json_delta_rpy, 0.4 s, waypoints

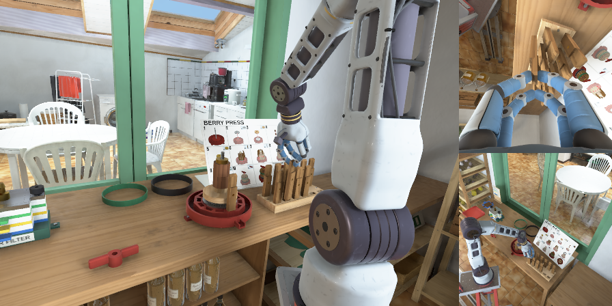R 296 -422 195, -27 -34 -90, 78 -63 0, 4, tips 19 -11 146, 18 9 146, -18 4 146, -18 -7 146. Camera 498 414 437, 2 -96 -28, -100 -4 7

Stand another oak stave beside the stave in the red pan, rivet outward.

{"arm": {"position": {"x": 131.9, "y": 52.0, "z": -1.9}, "rotation": {"roll": 0.2, "pitch": -0.4, "yaw": 11.3}, "grip": 0.00, "thumb": {"thumb_x": 0.0, "thumb_y": 11.7, "thumb_z": -5.9}, "index": {"index_x": 0.0, "index_y": -17.8, "index_z": -8.8}, "middle": {"middle_x": 0.0, "middle_y": -16.6, "middle_z": -8.6}, "ring": {"ring_x": 0.0, "ring_y": 15.9, "ring_z": -8.1}}}
